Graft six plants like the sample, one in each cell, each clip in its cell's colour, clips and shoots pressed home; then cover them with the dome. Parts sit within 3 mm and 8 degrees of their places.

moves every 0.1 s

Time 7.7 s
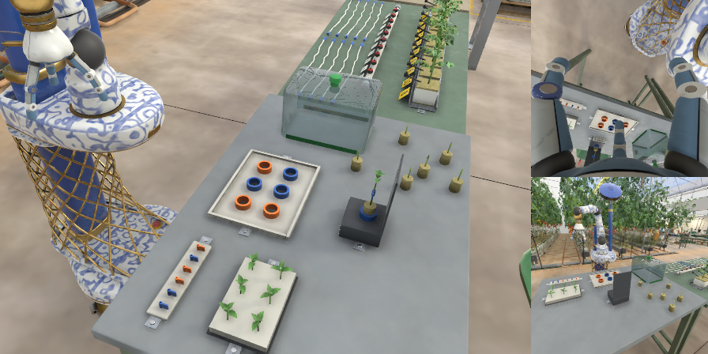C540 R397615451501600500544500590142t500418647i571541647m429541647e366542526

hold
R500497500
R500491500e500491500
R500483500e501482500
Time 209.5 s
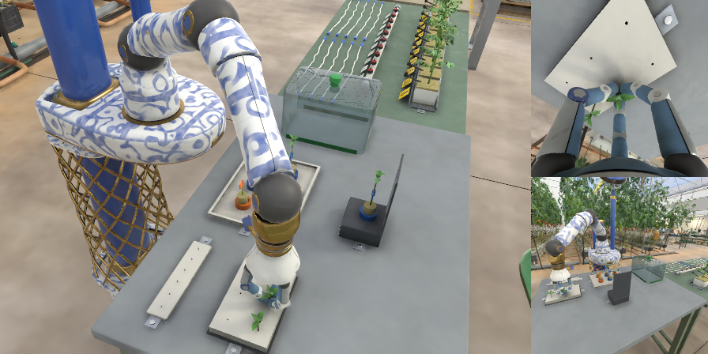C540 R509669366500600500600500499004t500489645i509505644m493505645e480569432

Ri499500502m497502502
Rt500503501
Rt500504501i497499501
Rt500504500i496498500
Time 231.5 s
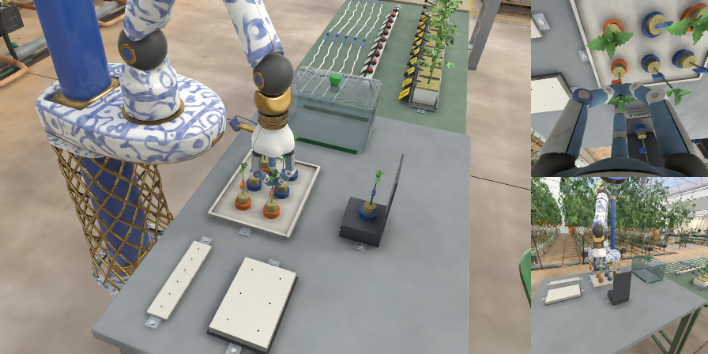C540 R510651429504600501586496552000t500493645i507505645m493504645e467531469

R499501500i499500500m501500500
Rt500499500i501500500m499500500
R500500500i501501500m499501500
Rt500498500i502501500m498501500
Rt500498500
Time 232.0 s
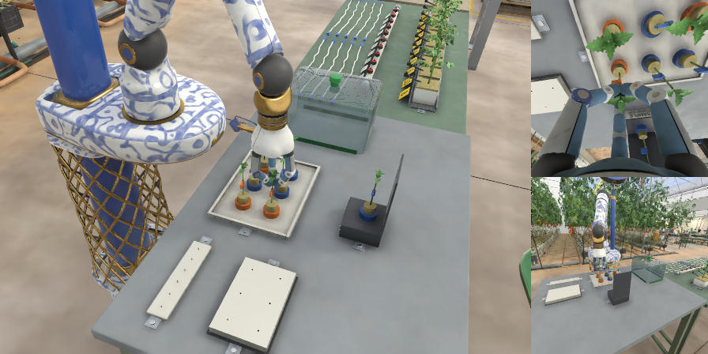C540 R510651429504600501586496551003t500492645i509505645m492505645e467531469

Rt500498500
Rt500497500m499501500
Rt500495501i503502501m497502501
R500498500500498500500t500490501i508505501m492505501
R500497500500496500500t500486501i512507501m488507501
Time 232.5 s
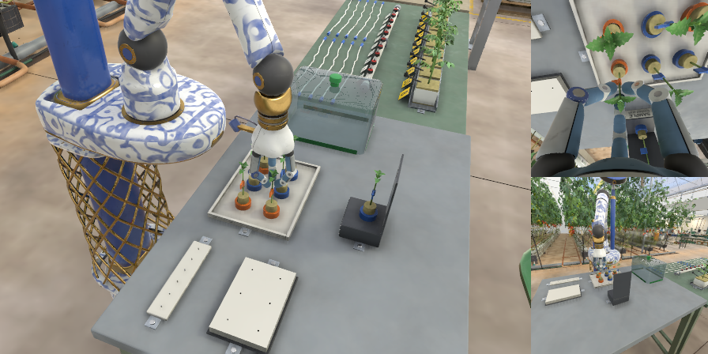C540 R510651429504600501585496552013t500485646i512507646m488507646e467531469

R500496500500495500500
R500496500500495500500
R500496500500495500500
R500496500500495500500
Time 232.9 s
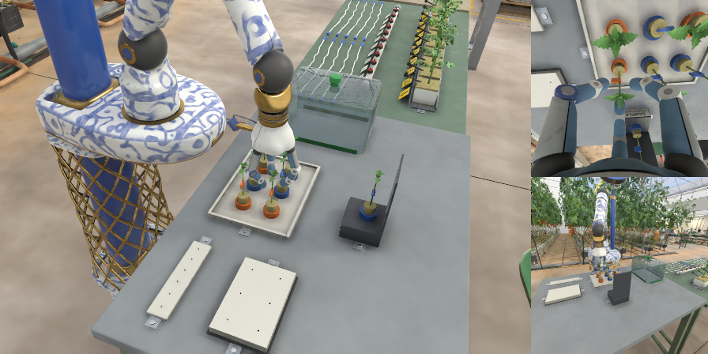C540 R510649429504600501581496559035t500475647i522513647m478513647e466531470

R500496500500495500500i501500500m499500500
R500496500500495500500
R500495500
R500494500500499500500
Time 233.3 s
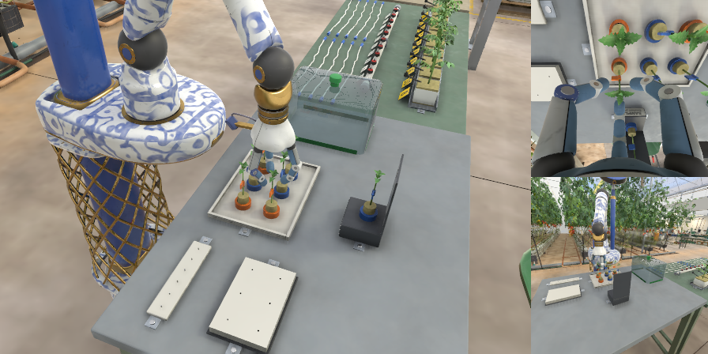C540 R509648429504600501577497564036t500474647i522513647m478513647e465530470

R500489500
R501483501t500497500i502501500m498501500
R504476508t500493500i506504500m494504500
R509472517t500493500
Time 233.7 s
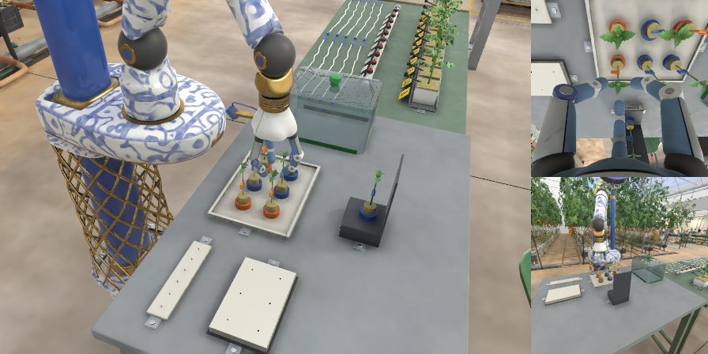C540 R510640430504600501577496564040t500472647i524514647m476514647e461528473

R515478531500501501500
R521486544500502501500i502501500
R523491549500502501500
R523492549501502501500
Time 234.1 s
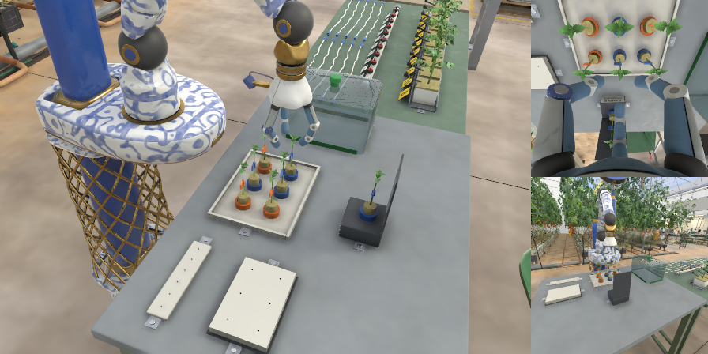C540 R517633445503600500578498562050t500467647i528516647m472517647e458525480

R523492549501502500500
R524492549500502500500
R523492549
R523492549501501500500
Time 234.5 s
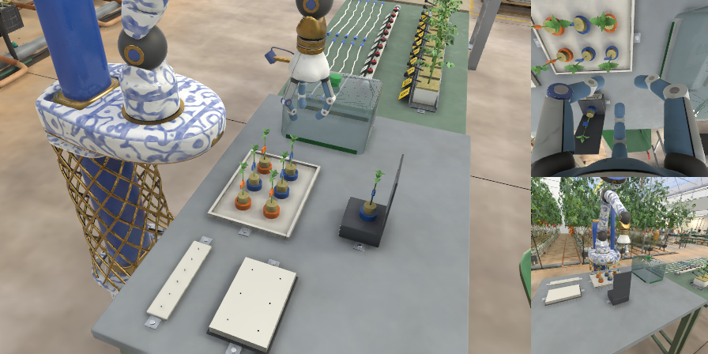C540 R529629469502600500580499560050t500467647i528516647m472517647e460525486

R523492548501502500500
R524492549500502500500
R523493549500502500500e515507517
R523493549
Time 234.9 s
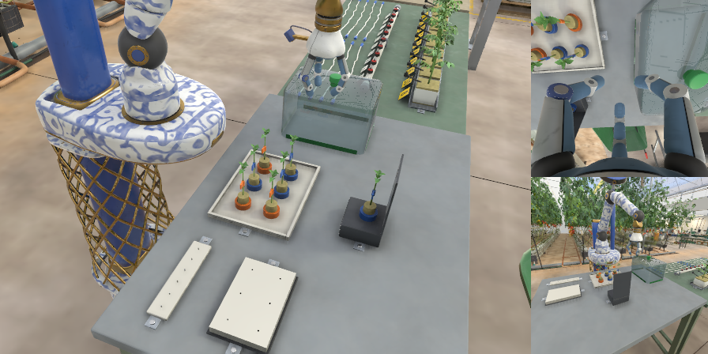C540 R540626491501600500582499557050t500467647i528516647m472517647e466528492

R523492549500501500500
R523493547500502501500
R521495543
R517497536501501500500
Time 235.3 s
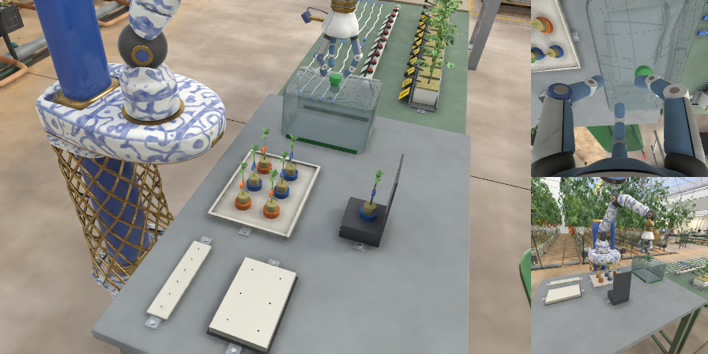C540 R550623512500600499583501556050t500467647i528516647m472517647e475533499

R512501525501501499500
R507504515
R503503507
hold
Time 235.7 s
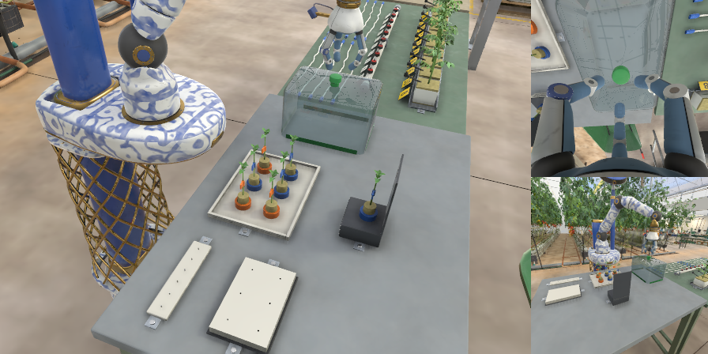C540 R553623519500600500584500555050t500467647i528516647m472517647e478535502

hold
R500500499
hold
hold
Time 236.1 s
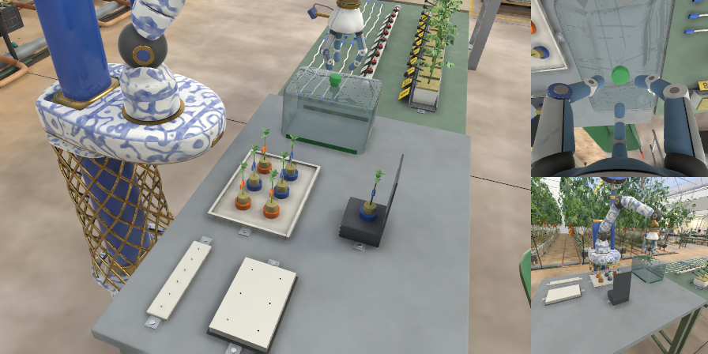C540 R553624520500600500584500555050t500467647i528516647m472517647e478535502

R498505501
R497511502
R497518502
R498523501
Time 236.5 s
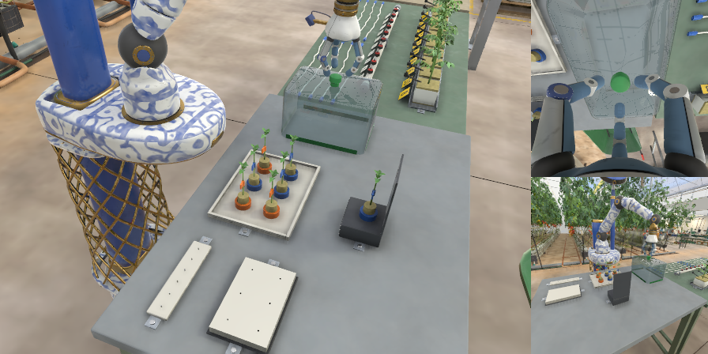C540 R552630520500600500584500555050t500467647i528516647m472517647e479536503

R499521500
R499516500
R500511500
R500508500t500503500i497498500m503498500
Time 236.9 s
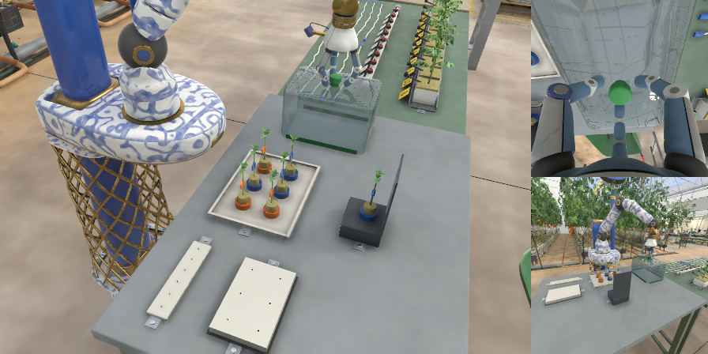C540 R552637520500600500584500555050t500467647i528516647m472517647e482538503

Rt500505500i495497500m505497500
R500501500
Rt500505500i495497500m505497500
Rt500505500i495497500m505497500
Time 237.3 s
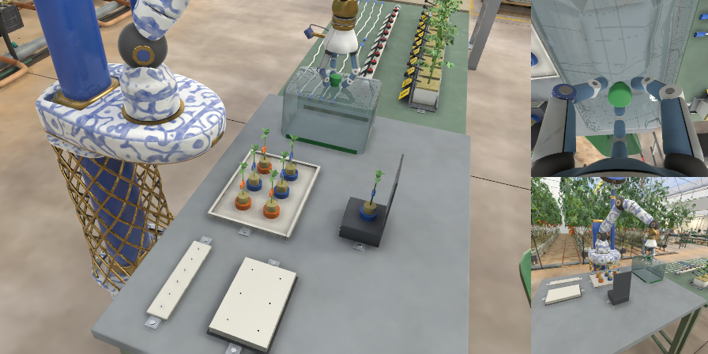C540 R552637520500600500584500555037t500473647i523513647m477514647e482538503

Rt500505500i495497500m505497500
Rt500505500i495497500m505497500
Rt500505500i495497500m505497500
Rt500505500i500500499m501499499
Rt500503498i495497497m505497497
Rt500507496i488493494m511493494
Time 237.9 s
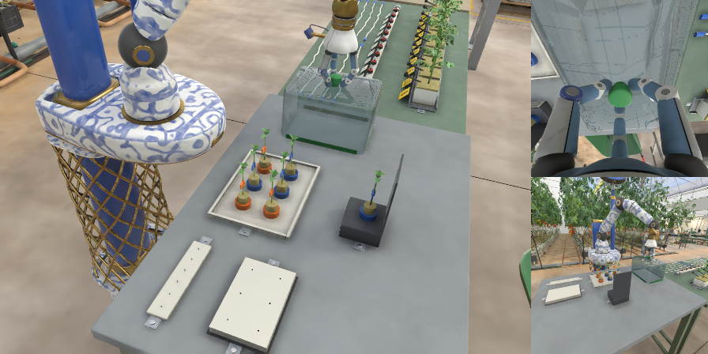C540 R552637520500600500584500555028t500479647i520511647m481511647e482538503

Rt500511494i482489491m517490491
R499498500t500512495
R499492500i485491492
R500484500500502500500
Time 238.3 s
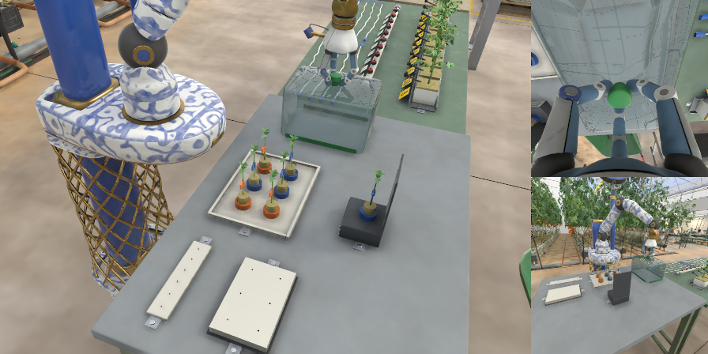C540 R552636520500600500584500555023t500480646i517510646m483509646e481538503

R500473499500507500500
R500463498500513500500
R498454497500518500500
R496448494500521500500
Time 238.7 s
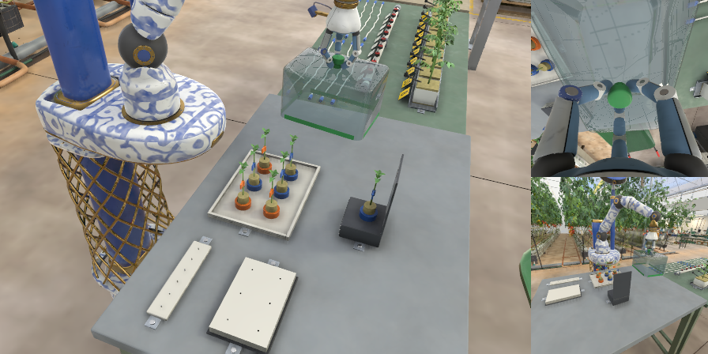C540 R552624520501600500591499542023t500480646i517510646m483510646e476534502

R493448488500522500500
R489452481500522500500
R482466470500522501500
R476482460500522501500
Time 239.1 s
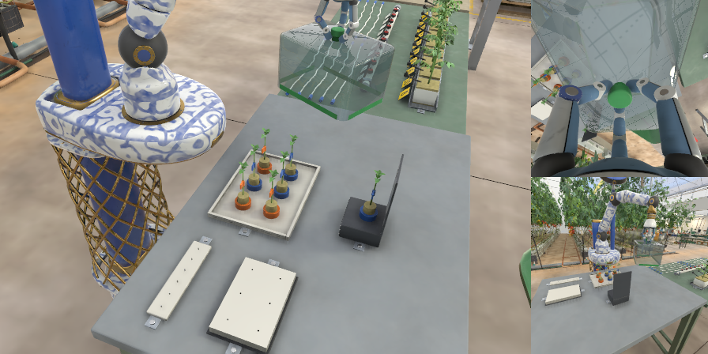C540 R547601511501600500600499506023t500480646i517510646m483510646e467528499

R472492454499522500500
R471497453499522500500
R471499453500522501500
R472500453500522501500
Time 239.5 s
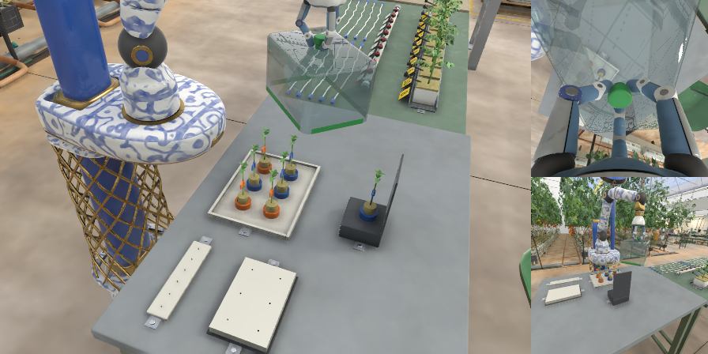C540 R534600491501600500596500472023t500480646i517510646m483510646e454523493

R472500453499522500500
R471499453499522500500
R471499453500522501500
R471499453500522501500
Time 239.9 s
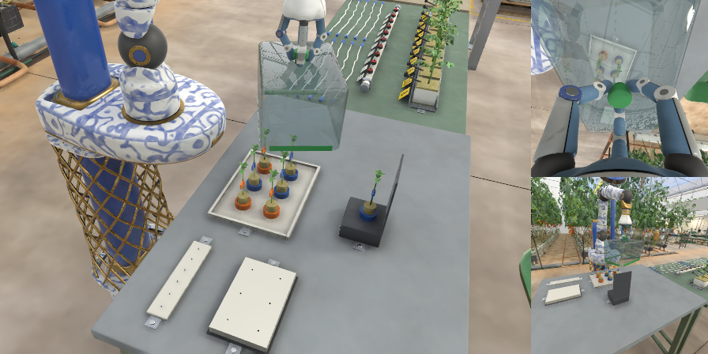C540 R523600473501600500583499445023t500480646i517510646m483510646e444521489

R472500453499522501500
R473503455499521500500
R479516465499517500500
R485530477499512501500
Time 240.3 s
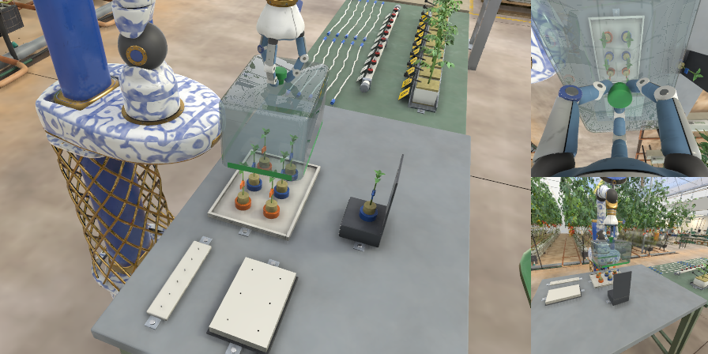C540 R509603452501600500559500420023t500480646i517510646m483510646e439521487

R493542489500506501500
R498547497
R500542500499500500500
R500534501
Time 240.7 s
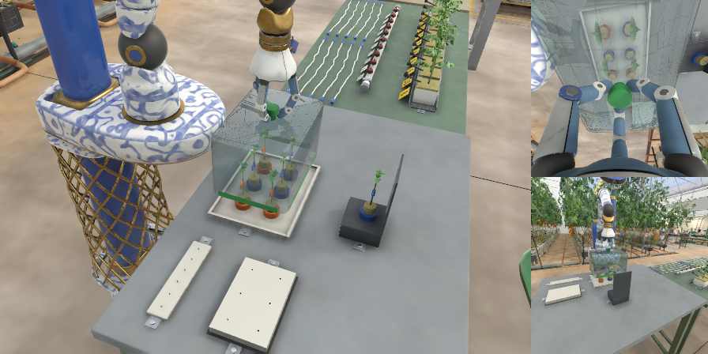C540 R508622449500600500554500416023t500480646i517510646m483510646e447522486

R500524501
R500515500
R500508500
R500504500
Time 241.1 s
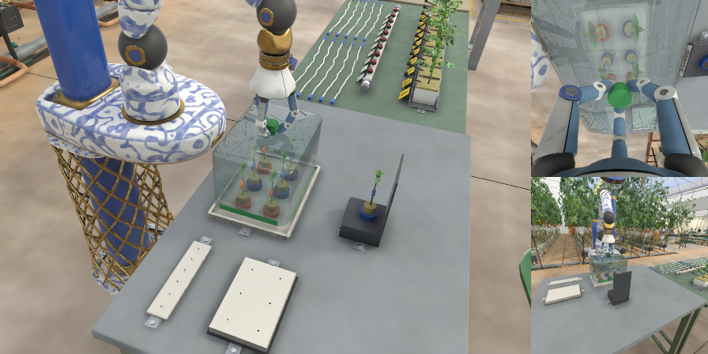C540 R508631449500600500555500416023t500480646i517510646m483510646e451523485

hold
R500500500
hold
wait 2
R500500501
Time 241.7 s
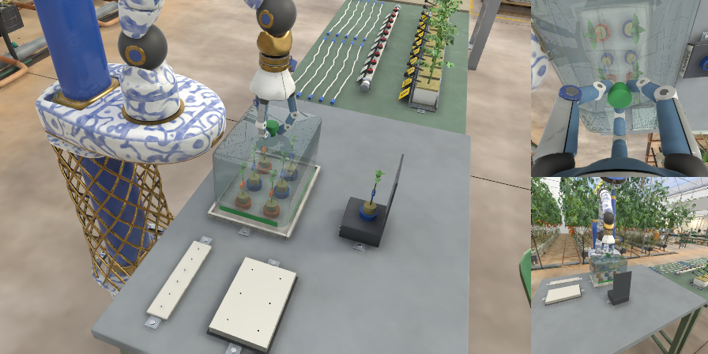C540 R508631449500600500555500416023t500480646i517510646m483510646e452523485

R499501501
R499502501
R499502501501500499500
R499503501
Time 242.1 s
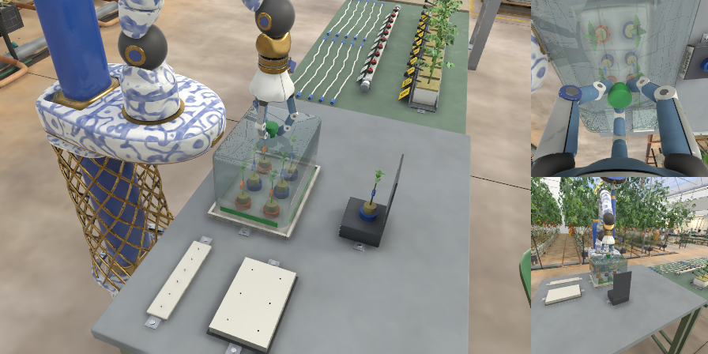C540 R507633449501600500555500416023t500480646i517510646m483510646e452523485

R499503500
R500503500
R500503500t500511495m515493493
R500503500e504501503
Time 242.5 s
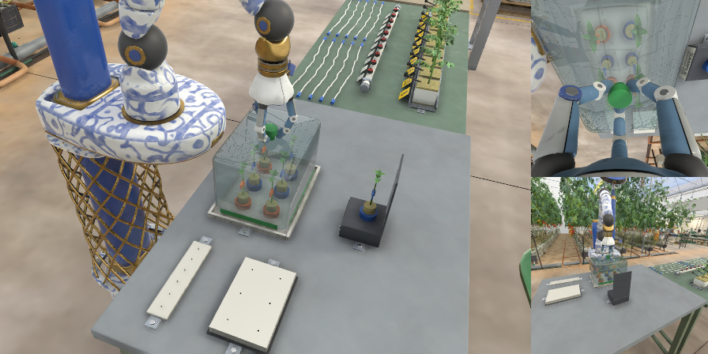C540 R507634449501600501555500416023t500480646i517510646m483510646e453523485

R500503500
R500503501
R500503500
R500502500
